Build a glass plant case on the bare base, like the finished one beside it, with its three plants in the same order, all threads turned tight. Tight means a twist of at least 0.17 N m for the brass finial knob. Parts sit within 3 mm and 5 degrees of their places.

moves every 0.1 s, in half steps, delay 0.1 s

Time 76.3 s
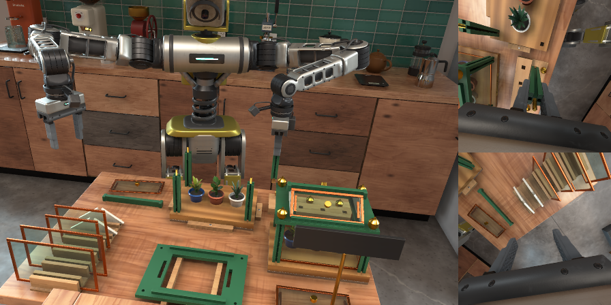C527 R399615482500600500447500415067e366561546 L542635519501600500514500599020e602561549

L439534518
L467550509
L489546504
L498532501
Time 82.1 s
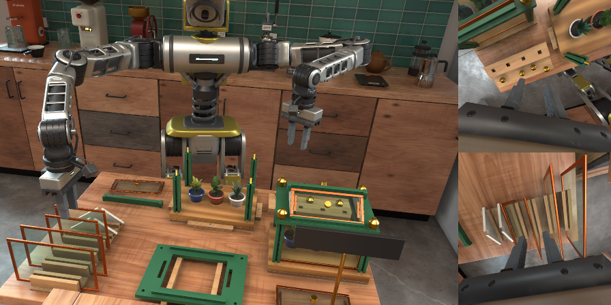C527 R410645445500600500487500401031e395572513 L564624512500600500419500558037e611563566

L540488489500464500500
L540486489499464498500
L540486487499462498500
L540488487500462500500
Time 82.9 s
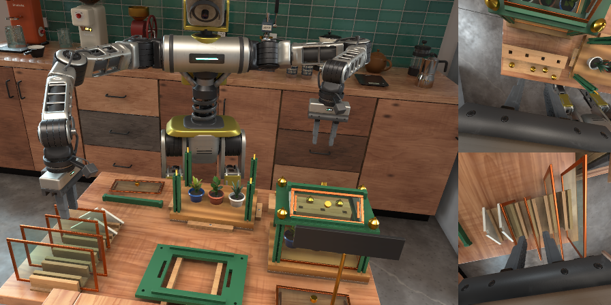C527 R410645445500600500487500401031e395572513 L581619507500600500400500509037e613564571

L540488489500464500500
L540488489500464500500
L536488488500466500500
L532490489499470498500
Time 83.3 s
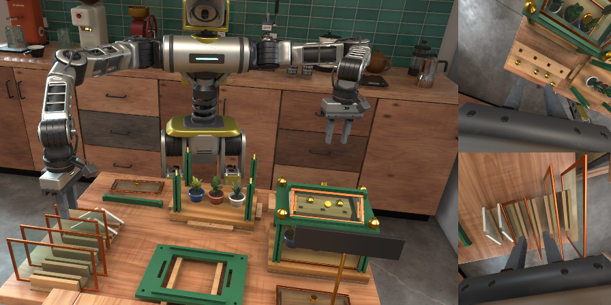C527 R410645445500600500487500401031e395572513 L590617504499600500402499482037e613564572

L525492492501478497500
L517494494502486499500
L508498497500492500500
hold
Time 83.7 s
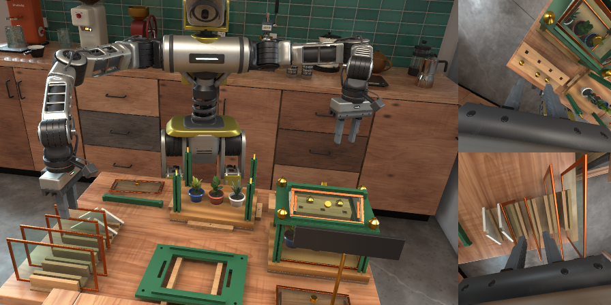C527 R410645445500600500487500401031e395572513 L593615503500600500405500470037e613564572

hold
L500500500
hold
R500510500
R501522502
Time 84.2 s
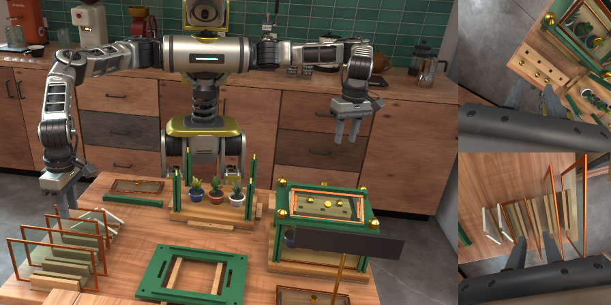C527 R410646445500600500487500401031e395572513 L593615503500600500405500470037e613564572

R501536502
R500544500
R500540500
R502530499
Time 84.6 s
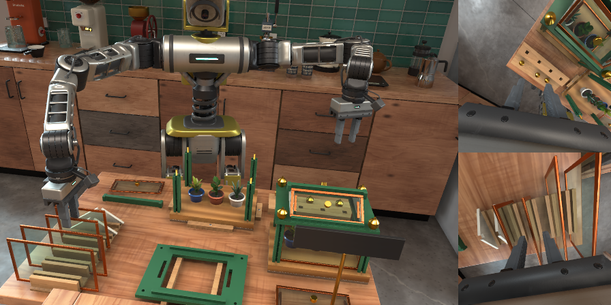C527 R410654445500600500487500401031e397577512 L593615503500600500405500470037e613564572

R500516500
hold
hold
R500500500
R500500500500500500470
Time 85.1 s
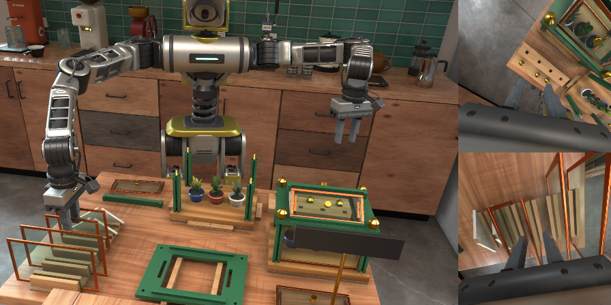C527 R410656445500600500487500401031e397578512 L593615503500600500405500470037e613564572

hold
R500500500
hold
hold
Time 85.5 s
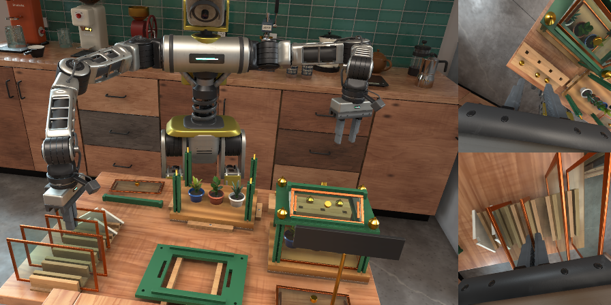C527 R410656445500600499487499401004e397578512 L593615503500600500405500470037e613564572

R501486502
R501468502
R501442502
R501420502e491454505
R503406503 Le499490503
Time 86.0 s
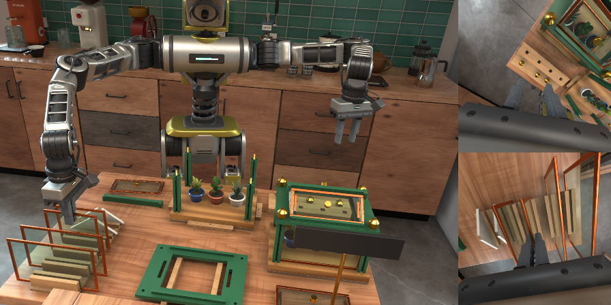C527 R410648445500600499487499401004e395572513 L593615503500600500405500470037e613564572

R505406503500502500500
R513410506499506498500
R525414513502510499500
R545422521502516499500
